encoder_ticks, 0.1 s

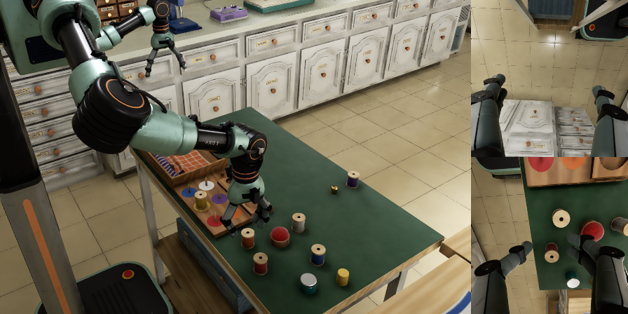R joints -33 71 101 66 -61 12, 311 -513 100, 0 0 -100, 100 0 0, 51, tips 0 -35 146, 12 34 147, -12 34 147. L joints 19 17 91 17 -109 0, 505 337 162, 0 0 -100, -100 0 0, 126, tips 0 75 145, 12 -74 147, -12 -74 146. Torso joints 872. Base. Camera -117 -1169 827, 44 71 -56, 84 -54 -2
1674,2860,3196,2793,1351,2182,51,0,-35,146,12,34,147,-12,34,147,2259,2239,3084,2237,804,2051,126,0,75,145,12,-74,147,-12,-74,146,872,0,0,2048

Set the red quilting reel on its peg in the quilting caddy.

1691,2852,3127,2822,1361,2108,52,0,-35,146,12,34,147,-12,34,147,2258,2238,3084,2237,804,2051,126,0,75,145,12,-74,147,-12,-74,146,871,0,0,2048
